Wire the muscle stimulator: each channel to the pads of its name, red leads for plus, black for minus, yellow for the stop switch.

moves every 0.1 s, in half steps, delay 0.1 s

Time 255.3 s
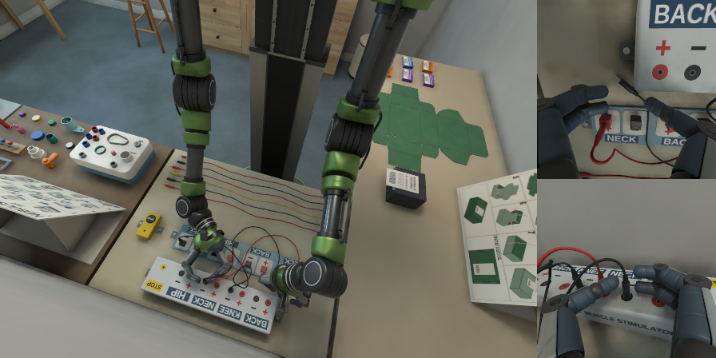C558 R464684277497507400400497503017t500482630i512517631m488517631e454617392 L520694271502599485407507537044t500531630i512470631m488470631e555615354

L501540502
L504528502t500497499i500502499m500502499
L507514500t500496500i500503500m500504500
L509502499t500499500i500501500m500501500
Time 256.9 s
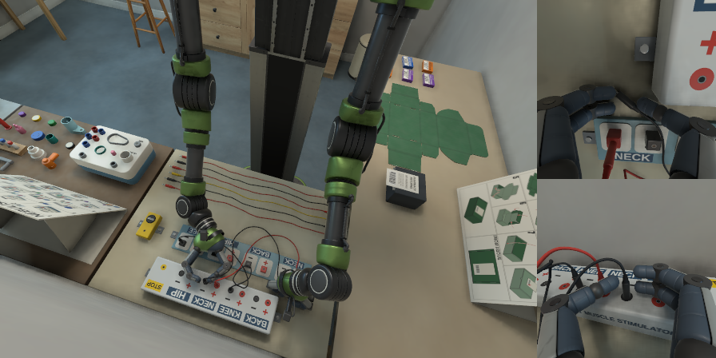C558 R464684277497507400400497503017t500482630i512517631m488517631e454617392 L525701269501599485407507537024t500520628i512479629m488480630e556614351

hold
Li500501501
L501498502t500499500m500501500
L506498499
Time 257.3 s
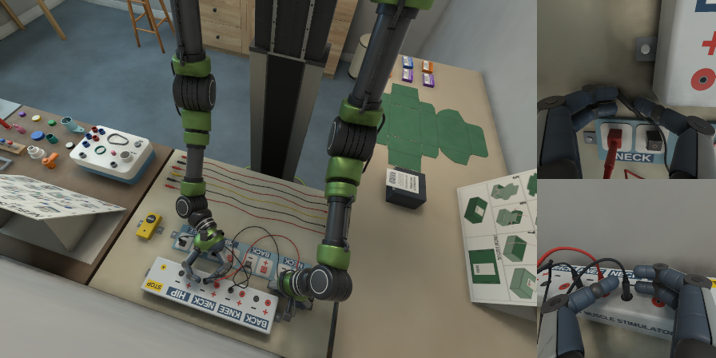C558 R464684277497507400400497503017t500482630i512517631m488517631e454617392 L525701269502599485407507537020t500519628i512481629m488482630e556614351

L514500496
L519500493i500501500
L521500492t500499500m500501500
L521498492
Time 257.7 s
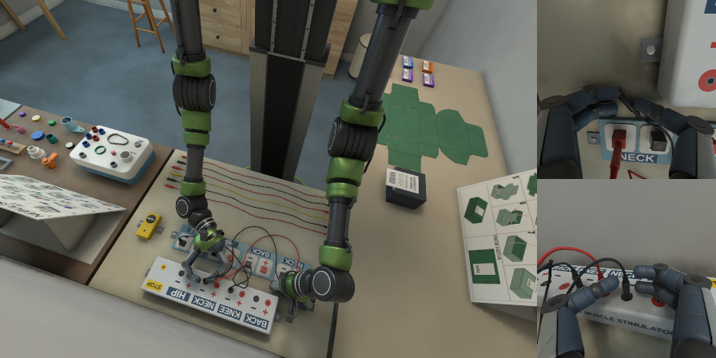C558 R464684277497507400400497503017t500482630i512517631m488517631e454617392 L527701269502599485407507537018t500518628i512482630m488483630e556614350

L521498492
L520498490t500499500i500501500
L517498489t500499500m500501500
L512498493t500499501i500502501m500502501
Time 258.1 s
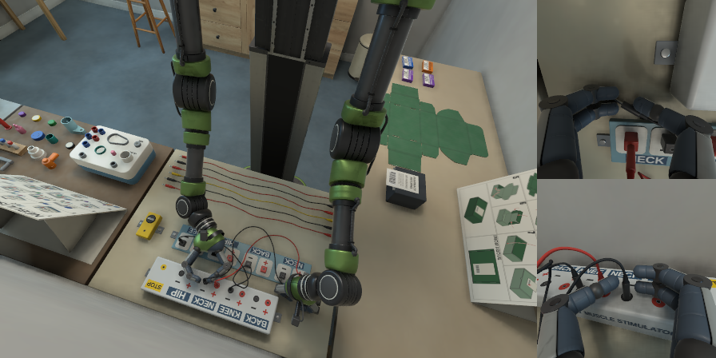C558 R464684277497507400400497503017t500482630i512517631m488517631e454617392 L530701267501599485407507537017t500517628i512483630m488484629e557613349

Lt500500501i500500501m500500501
Lt500498500i500502500m500502500
Lt500500501i500501500m500500501
Lt500498499i500502499m500502499
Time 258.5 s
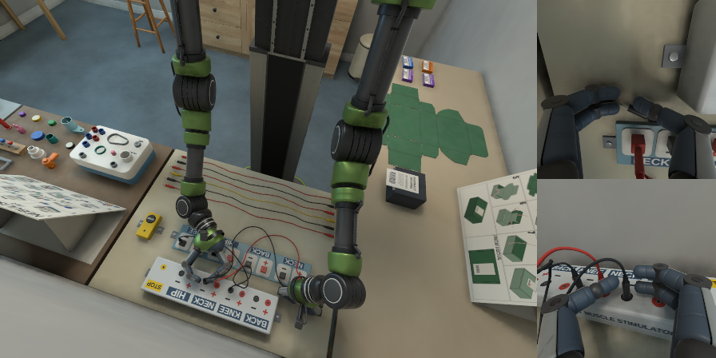C558 R464684277497507400400497503017t500482630i512517631m488517631e454617392 L532701266501599485407507537015t500516629i512484630m488485630e557613348

Lt500496498i500504499m500503499
Lt500495497i500504498m500504498
Lt500501502i500500501m500500501
Lt500503502
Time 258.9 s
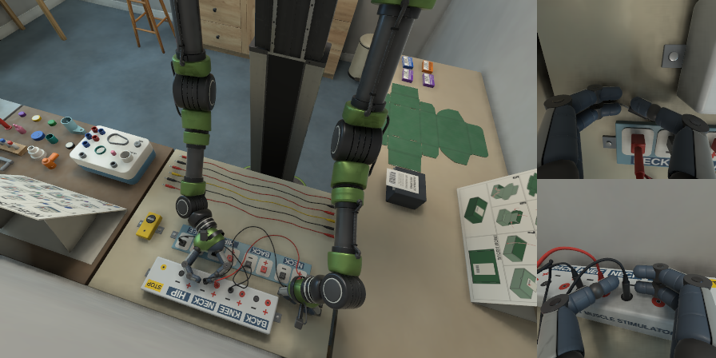C558 R464684277497507400400497503017t500482630i512517631m488517631e454617392 L532701266502599485407507537009t500513627i512487629m488487629e557613348

hold
hold
Lm500499500
hold
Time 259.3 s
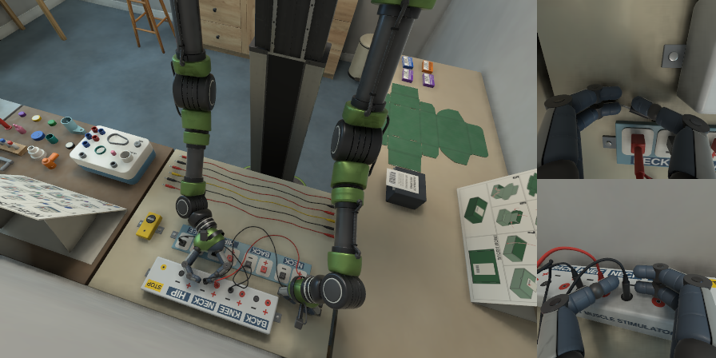C558 R464684277497507400400497503017t500482630i512517631m488517631e454617392 L532701266502599485407507537012t500515629i512486631m488486631e557613348

Lt500504501i500496500m500496500
L501490502t500505501
L499484503t500506501i500496500m500496500
L499478503t500512500i500490500m500489500
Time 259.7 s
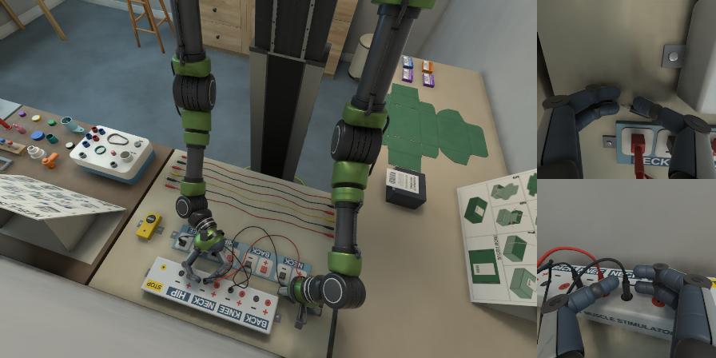C558 R464684277497507400400497503017t500482630i512517631m488517631e454617392 L532701266502599485407507537017t500518630i512483631m488484631e557613348

L498476501t500512500i500488500m500487500
L499476503
L497476507501498497500
L493482511500494493500m500498500
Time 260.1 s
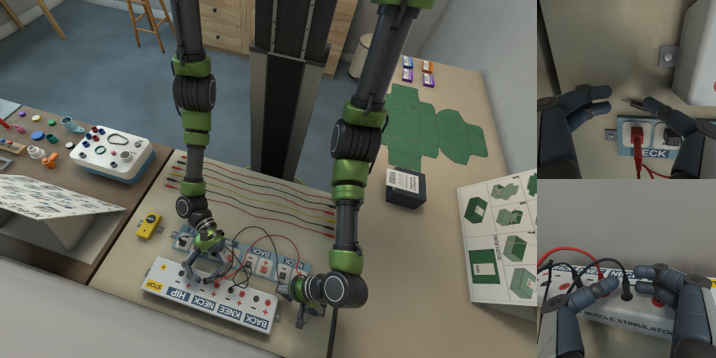C558 R464684277497507400400497503017t500482630i512517631m488517631e454617392 L532697266502599485407507537041t500530630i512473631m488472631e557613349

L487486517501492490500
L485490521500490488500
L485490521500490488500
L487492520501490490500
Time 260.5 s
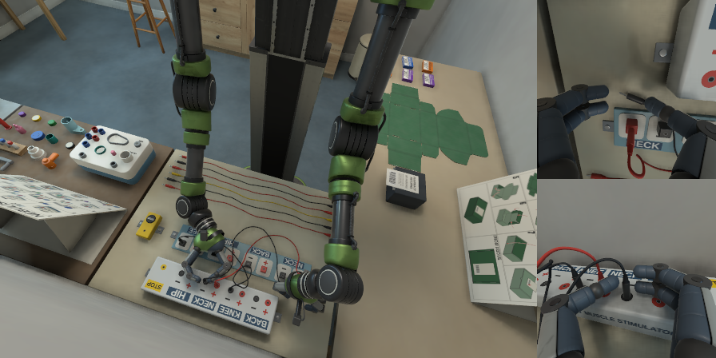C558 R464684277497507400400497503017t500482630i512517631m488517631e454617392 L530694268507599485406512533044t500531630i512470631m488470631e557614353

L489492516501492490500
L493494511
hold
hold
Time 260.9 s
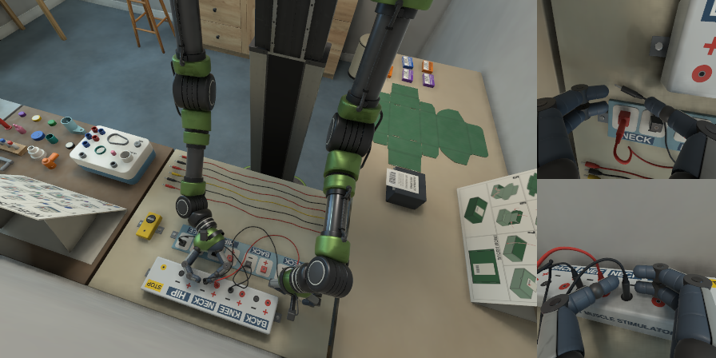C558 R464684277497507400400497503017t500482630i512517631m488517631e454617392 L528693270513598486406517529044t500531630i512470631m488470631e556615356

hold
R501488509 L499492503500506500500t500495500i500504500m500504500
R500474519 L499486503502512499500i500505500m500505500
R498452534 L498476501503524501500t500494500i500505500m500505500
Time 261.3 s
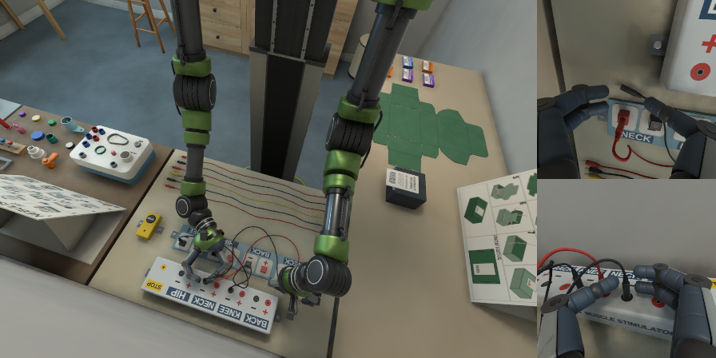C558 R464684277497507400400497503017t500482630i512517631m488517631e454617393 L528693271514598486406517530041t500529630i512472631m488472631e556615356

R495434548 L499470498506534501500t500499500i500501500m500501500
R483422563 L499472498509540504500t500496498i500502499m500502499
R466422571 L499478498513542506500t500498500i500502500m500502500
R451426576 L498486497514544508500t500497499i500502499m500502499
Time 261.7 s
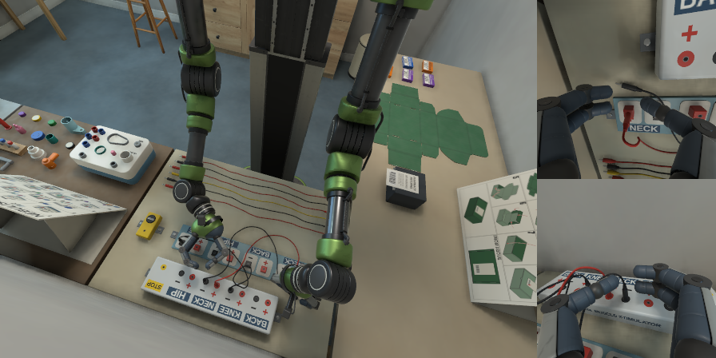C558 R462673286497508400400497503017t500482630i512517631m488517631e455619410 L528689271510599487414515548033t500525629i512475630m488475630e555614353

R440434578 L498488497515544509500t500496499i500503499m500503499
R435440576 L498490497515544509500t500500501i500501500m500501500
R437444573 L499492498516542507500t500501501
R449456558 L499494498512544504500t500502501
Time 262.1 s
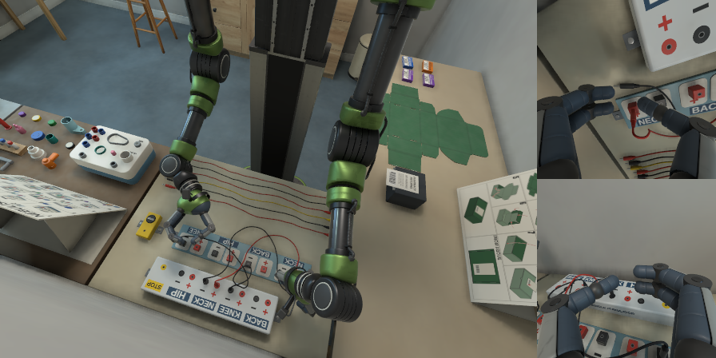C558 R452662299497508400400497503017t500482630i512517631m488517631e460618427 L527687270502600495429506570028t500522629i512478630m488477630e554611345

R464468544 L498496501506544501500
R480482524 L498498501500546500500
L498500501496546498500
L500500500495546496500
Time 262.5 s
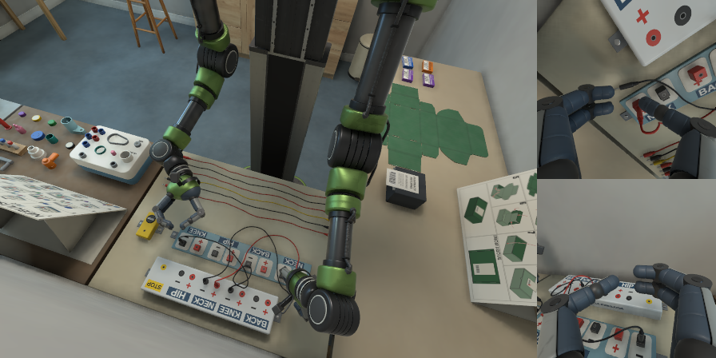C558 R446657306497507400400497503017t500482630i512517631m488517631e465617432 L527687270501600498450502587030t500524630i512477630m488477630e553608338

L498500501492546495500
L499502503492546495500
L499500503491546496500
L499500503490544499500
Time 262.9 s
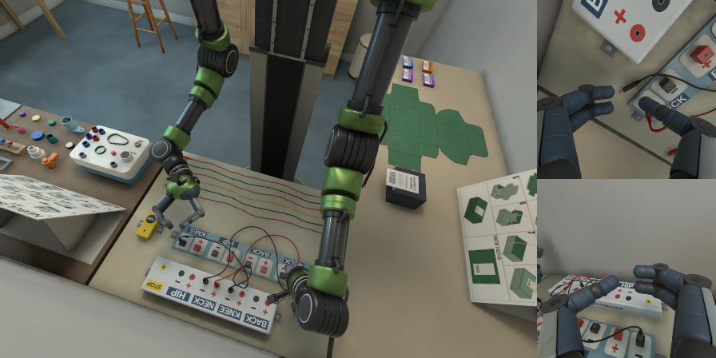C558 R446656306497507400400497503017t500482630i512517631m488517631e465617433 L527687270501600494472506596030t500524630i512477630m488477630e551607338

L499498503490542499500
L501498502492534498500
L501498502494524499500
L501498502496514500500
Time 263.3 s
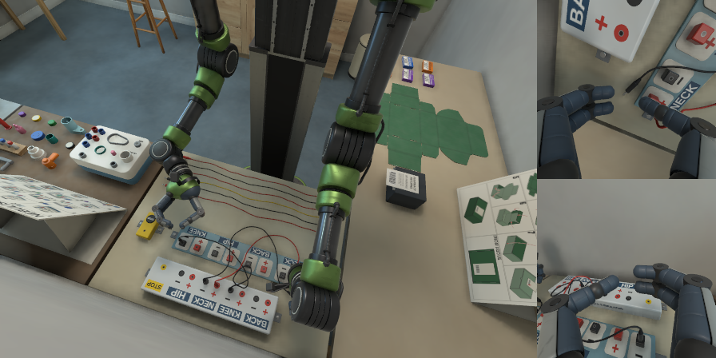C558 R446656306497507400400497503017t500482630i512517631m488517631e465617433 L527687270500599488497512599030t500524630i512477630m488477630e550608340

hold
hold
hold
L501500502
R499508503e499510498 L500510500e498508497
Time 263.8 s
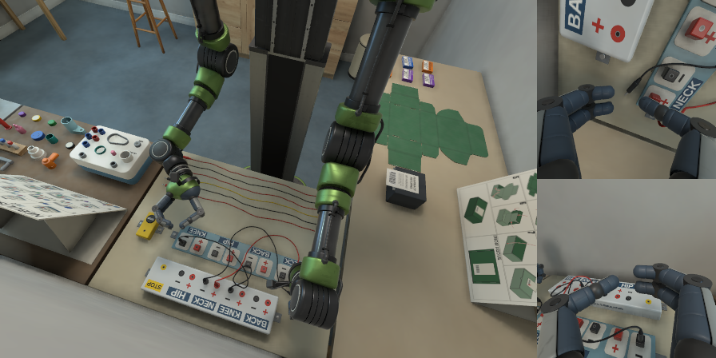C558 R446656306497507400400497503017t500482630i512517631m488517631e465617433 L527687270499599486503514599030t500524630i512477630m488477630e550609341

R499526503e499528498 L500526500e498524497
R501544502e499544498 L499542503e498542497
R500550500e499552498 L499550503e499550498
R500546500e500552500 L499546503e499550498
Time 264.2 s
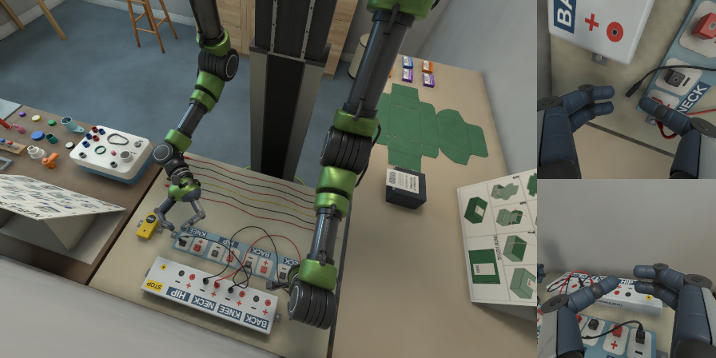C558 R446662306497507400400497503017t500482630i512517631m488517631e465620432 L527692270499599486503514599030t500524630i512477630m488477630e550612341

R501532502e500538500 L501532502e499536498
hold
hold
hold
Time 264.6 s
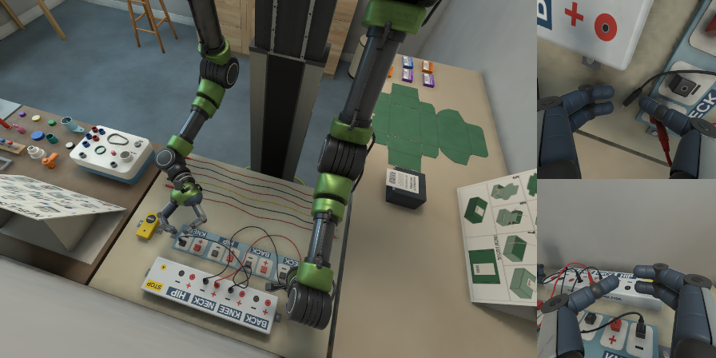C558 R446667306497507400400497503017t500482630i512517631m488517631e465627433 L527697270499599486503514599030t500524630i512477630m488477630e550619341

hold
hold
L500508500509500499500
L501516497518500498500t500499499
L500518496521502499500t500499500i500501500m500501500
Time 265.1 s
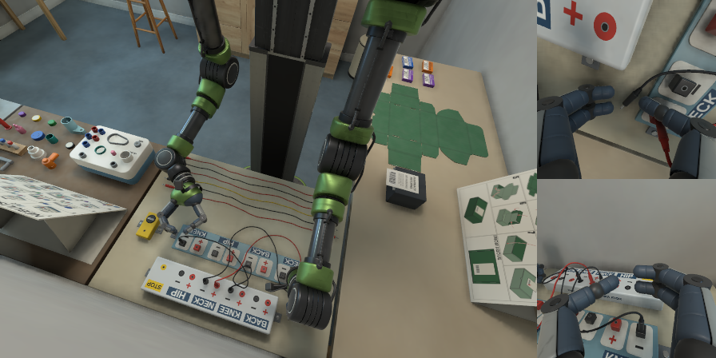C558 R446667306497507400400497503017t500482630i512517631m488517631e465627433 L527698270499599487503513599030t500524630i512477630m488477630e550619340

L499514494516504499500t500498500i500502500m500503500
L499512494512508500500t500498500i500501500m500501500
L500510493509510499500t500496498i500503499m500503499
L499506491504512500500t500494498i500504499m500503499
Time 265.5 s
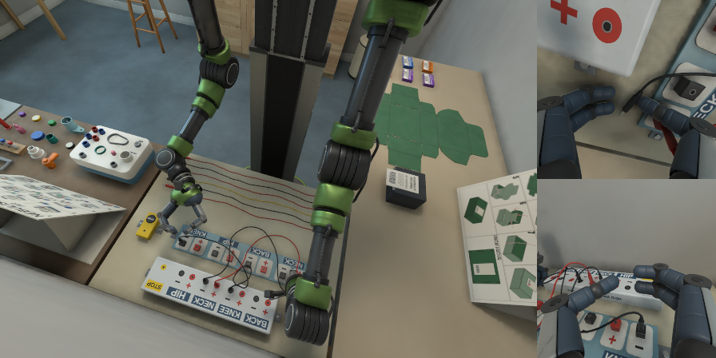C558 R446667306497507400400497503017t500482630i512517631m488517631e465627433 L526701269500600498505502600027t500522629i512479630m488479630e547612330

L499502491502512499500t500497498i500503499m500502499
L499500494500510500500t500496499i500503499m500503499
L499498494500508500500t500497499i500503499m500503499
Lm500503500
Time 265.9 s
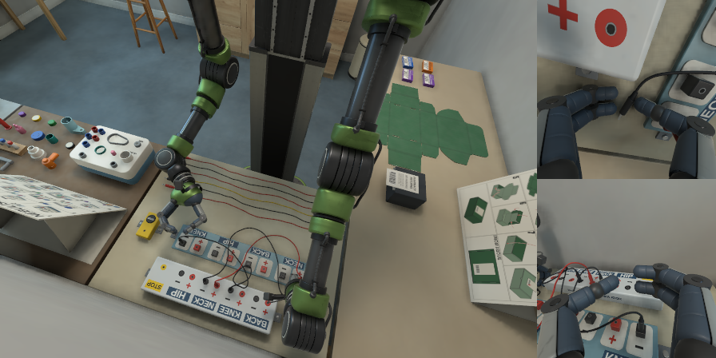C558 R446667306497507400400497503017t500482630i512517631m488517631e465627433 L526702267500600500512500599019t500518627i512482629m488481629e545608324

Lt500503503i500499502m500499502
Lt500504503i500498502
hold
hold
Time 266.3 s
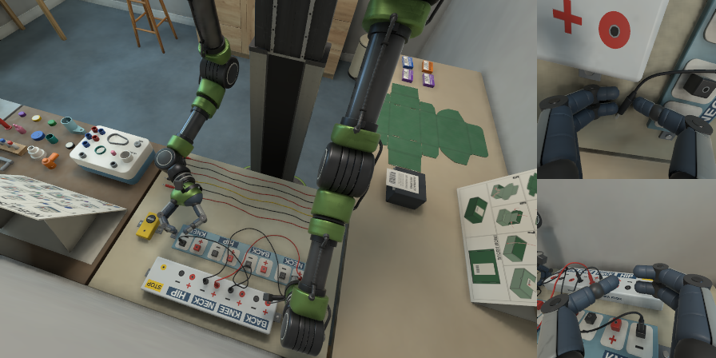C558 R446667306497507400400497503017t500482630i512517631m488517631e465627433 L526701266500600500514500599018t500517628i512482630m488482630e545607323

Lt500503502
Lt500503502
Lt500502501
Lt500499500i500502499m500502499
L501500506t500497499i500503499m500503499
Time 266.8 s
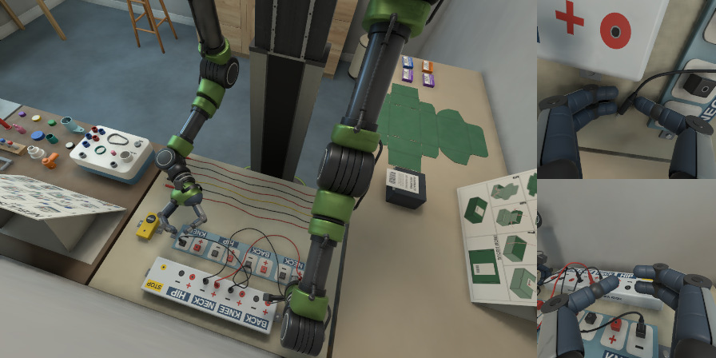C558 R446667306497507400400497503017t500482630i512517631m488517631e465627433 L526701266500600500514499599020t500518629i512482631m488481631e545606323

L503500508498504501500t500496498i500504498m500504498
L503500505498506501500t500496498i500504499m500504499
L502498503500506500500t500496499
L502498503500504500500t500499500i500501500
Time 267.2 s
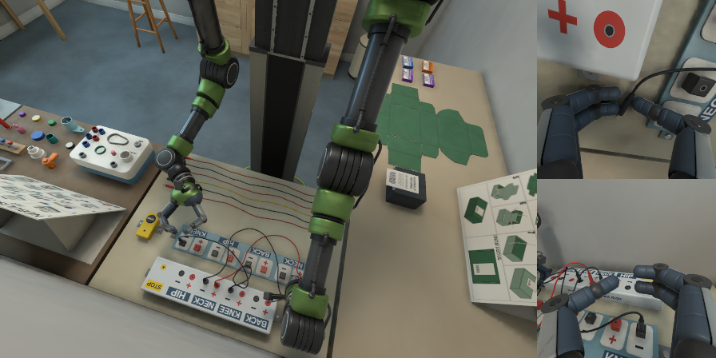C558 R446667306497507400400497503017t500482630i512517631m488517631e465627433 L526702267500600500515500599014t500515628i512485629m488484630e545608324

Lt500498500i500501500m500502500
Lt500498500i500502500m500502500
hold
Lm500502500
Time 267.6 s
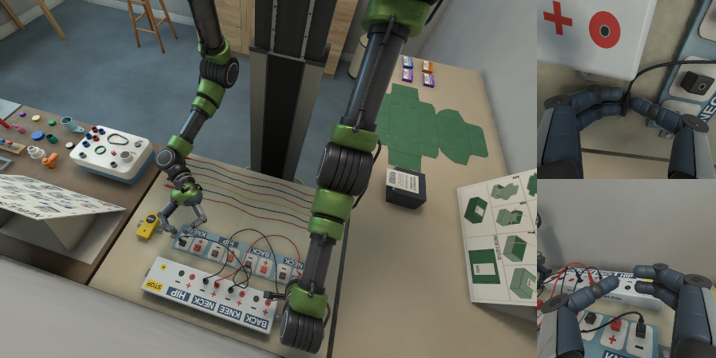C558 R446667306497507400400497503017t500482630i512517631m488517631e465627433 L526701267500600500517500599010t500513627i512487629m488486629e545608324

Lm500501500
Lt500500501i500500501
hold
L501500502t500501501i500499501
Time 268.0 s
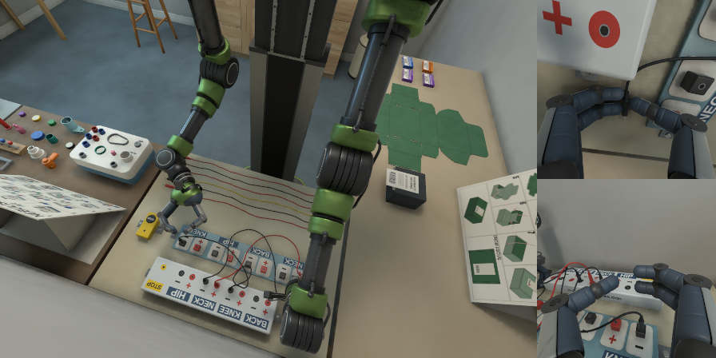C558 R446667306497507400400497503017t500482630i512517631m488517631e465627433 L526701267500600500517500599007t500512627i512488629m488488630e545608324

L501504502500494500500t500502501m500499501
L501508502500490500500
L501514502t500502501i500499500
L501516502m500499500
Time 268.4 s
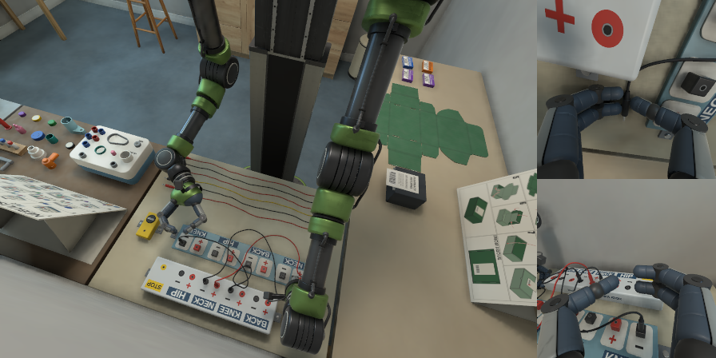C558 R446667306497507400400497503017t500482630i512517631m488517631e465627433 L526702267500600500515500599008t500513628i512488630m488487630e545607324

L501516502t500498501i500501500m500501500
Lt500496500i500502500m500503500
Li500503500m500503500
L500510504t500497500i500502500
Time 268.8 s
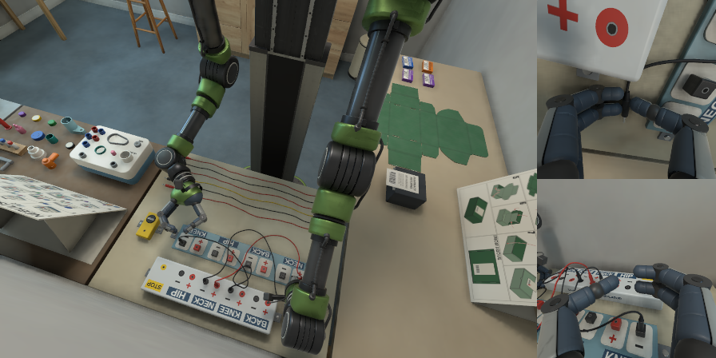C558 R446667306497507400400497503017t500482630i512517631m488517631e465627432 L526702267500600500512500599006t500511626i512489629m488488629e544605322

L501506506m500502500
L501504506
L501502506
L501500506
